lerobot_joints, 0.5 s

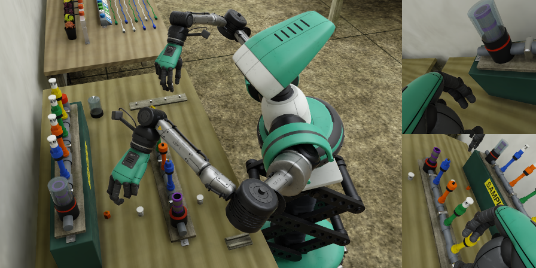R joints 141 67 -89 115 122 -73 -7, 455 -145 234, -1 5 -100, 49 87 4, 36, tips 15 21 125, 24 72 125, 6 72 125, -10 40 66, -22 39 60. L joints -44 125 84 103 68 -107 98, 584 301 195, 10 1 -99, -53 -85 -6, 36, tips 15 -22 124, 24 -73 125, 6 -72 125, -10 -40 67, -21 -39 59. Torso joints 114. Base. Camera 403 980 1001, -3 -75 -67, -100 4 -1
{"right_j1.pos": 140.5, "right_j2.pos": 66.7, "right_j3.pos": -89.2, "right_j4.pos": 114.7, "right_j5.pos": 122.5, "right_j6.pos": -72.8, "right_j7.pos": -6.7, "right_grip.pos": 38, "right_thumb_x.pos": 15.2, "right_thumb_y.pos": 20.9, "right_thumb_z.pos": 124.7, "right_index_x.pos": 23.9, "right_index_y.pos": 72.2, "right_index_z.pos": 125.2, "right_middle_x.pos": 6.4, "right_middle_y.pos": 72.3, "right_middle_z.pos": 125.1, "right_ring_x.pos": -9.7, "right_ring_y.pos": 40.2, "right_ring_z.pos": 65.7, "right_little_x.pos": -21.7, "right_little_y.pos": 39.1, "right_little_z.pos": 59.9, "left_j1.pos": -44.0, "left_j2.pos": 125.3, "left_j3.pos": 83.8, "left_j4.pos": 103.1, "left_j5.pos": 67.7, "left_j6.pos": -107.4, "left_j7.pos": 97.6, "left_grip.pos": 37, "left_thumb_x.pos": 15.1, "left_thumb_y.pos": -21.6, "left_thumb_z.pos": 124.1, "left_index_x.pos": 23.7, "left_index_y.pos": -72.7, "left_index_z.pos": 125.0, "left_middle_x.pos": 6.0, "left_middle_y.pos": -72.1, "left_middle_z.pos": 124.8, "left_ring_x.pos": -9.8, "left_ring_y.pos": -40.1, "left_ring_z.pos": 66.6, "left_little_x.pos": -21.3, "left_little_y.pos": -38.7, "left_little_z.pos": 59.3, "t1.pos": 114.4, "forward.pos": 0.0, "left.pos": 0.0, "turn_left.pos": 0.0}

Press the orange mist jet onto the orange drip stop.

{"right_j1.pos": 140.3, "right_j2.pos": 66.7, "right_j3.pos": -89.4, "right_j4.pos": 114.7, "right_j5.pos": 122.4, "right_j6.pos": -72.6, "right_j7.pos": -6.7, "right_grip.pos": 38, "right_thumb_x.pos": 15.3, "right_thumb_y.pos": 20.6, "right_thumb_z.pos": 124.1, "right_index_x.pos": 23.9, "right_index_y.pos": 72.2, "right_index_z.pos": 125.2, "right_middle_x.pos": 6.3, "right_middle_y.pos": 72.3, "right_middle_z.pos": 125.1, "right_ring_x.pos": -9.7, "right_ring_y.pos": 40.2, "right_ring_z.pos": 65.8, "right_little_x.pos": -21.5, "right_little_y.pos": 39.1, "right_little_z.pos": 60.0, "left_j1.pos": -44.4, "left_j2.pos": 117.5, "left_j3.pos": 85.2, "left_j4.pos": 107.5, "left_j5.pos": 65.4, "left_j6.pos": -110.3, "left_j7.pos": 97.0, "left_grip.pos": 37, "left_thumb_x.pos": 15.2, "left_thumb_y.pos": -21.3, "left_thumb_z.pos": 124.2, "left_index_x.pos": 23.7, "left_index_y.pos": -72.9, "left_index_z.pos": 125.1, "left_middle_x.pos": 5.8, "left_middle_y.pos": -71.6, "left_middle_z.pos": 124.8, "left_ring_x.pos": -10.0, "left_ring_y.pos": -40.0, "left_ring_z.pos": 66.2, "left_little_x.pos": -21.0, "left_little_y.pos": -38.7, "left_little_z.pos": 59.3, "t1.pos": 115.5, "forward.pos": 0.0, "left.pos": 0.0, "turn_left.pos": -4.3}
